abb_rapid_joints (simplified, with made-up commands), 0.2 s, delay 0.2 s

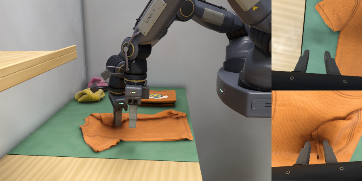R joints -37 87 -21 53 -12 54 17, 562 62 809, 10 -22 -97, 40 -89 24, 28. L joints 17 43 11 104 -50 36 35, 473 261 881, 7 1 -100, 6 -100 0, 34. Torso joints 586. Base. Camera 355 1081 1192, 13 -96 -25, -99 -12 -2
T_ROB_R: MoveAbsJ [-37.3,87.3,-20.5,53.5,-11.8,54.0,16.8], v10, fine, tool0;
T_ROB_R: g_MoveTo 27.6;
T_ROB_L: MoveAbsJ [17.4,43.0,10.9,104.0,-49.7,36.4,34.5], v10, fine, tool0;
T_ROB_L: g_MoveTo 33.8;
Set_torso [586.2];
Set_base [0.0,0.0,0.0];

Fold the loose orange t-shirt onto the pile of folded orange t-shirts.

T_ROB_R: MoveAbsJ [-34.6,85.5,-16.9,54.3,-9.7,52.3,13.5], v80, fine, tool0;
Set_base [0.0,0.1,0.0];
